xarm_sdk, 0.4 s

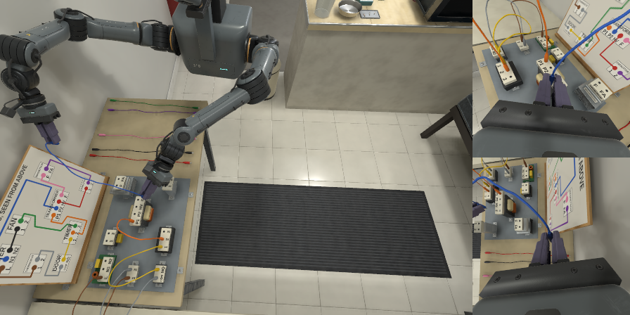R 642 -428 293, 53 15 -84, 27 -96 0, 10. L 740 -101 156, 74 -42 -53, -50 -87 -1, 10. Base. Camera 923 289 986, -43 -9 -90, -19 98 -1
right.set_servo_cartesian([642.0, -427.5, 293.4, -179.8, -33.2, 15.6])
right.set_gripper_position(93)
left.set_servo_cartesian([739.9, -100.6, 155.6, -179.4, -58.3, -30.4])
left.set_gripper_position(93)
base.move(0.0, 0.0, 0.0)

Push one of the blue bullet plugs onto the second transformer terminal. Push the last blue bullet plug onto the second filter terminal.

right.set_servo_cartesian([642.0, -427.5, 293.4, -179.8, -33.2, 15.7])
right.set_gripper_position(0)
left.set_servo_cartesian([744.8, -103.7, 154.0, -179.4, -58.3, -30.5])
left.set_gripper_position(2)
base.move(-0.1, 0.0, 0.0)
